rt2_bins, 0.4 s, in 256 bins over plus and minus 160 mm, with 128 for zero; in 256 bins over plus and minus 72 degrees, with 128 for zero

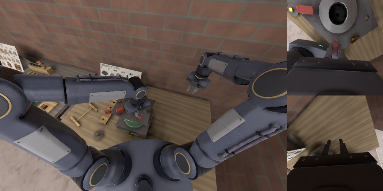R 427 -345 1106, 0 -1 -100, -79 -61 1, 26. L 289 7 1092, 0 0 -100, 38 -93 0, 16. Base. Camera 45 -5 1592, 60 -4 -80, -6 -100 0

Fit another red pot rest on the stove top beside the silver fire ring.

0 128 128 128 128 128 128 194 128 127 125 128 128 128 254 128 128 128
